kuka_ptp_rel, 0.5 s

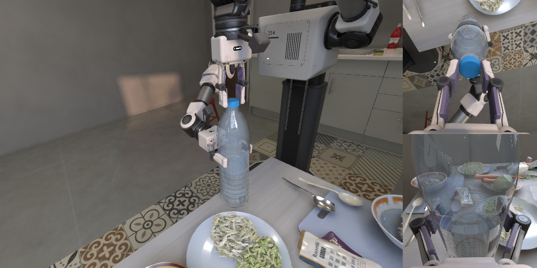R joints 79 -22 22 95 -66 -123, 675 219 175, 3 100 -9, 100 -3 0, 80. L joints 131 -5 66 4 -64 75, 675 201 329, 1 0 -100, 95 -30 1, 31. Torso joints 672. Camera 991 507 469, -51 -72 -46, -78 62 -9

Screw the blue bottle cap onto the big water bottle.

R: GRIP(69.6)
L: PTP_REL {A1 0.04, A2 0.00, A3 0.21, A4 -0.01, A5 0.24, A6 -54.58}
L: GRIP(0.3)
